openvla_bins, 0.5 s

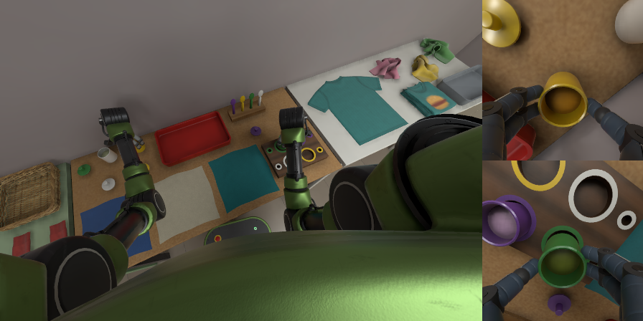R 201 -99 815, -1 42 91, -52 78 -36, 48, tips 0 -35 145, 12 30 146, -12 31 146. L -511 -86 850, 0 42 91, -90 -40 18, 47, tips 0 34 146, 12 -31 147, -12 -30 146. Base. Camera 795, 0 -42 -91

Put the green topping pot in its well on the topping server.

128 129 130 128 128 128 67 128 128 128 128 128 128 128 128 128 128 128 128 128 128 128 66 128 128 128 128 128 128 128 128 128 128 128 128
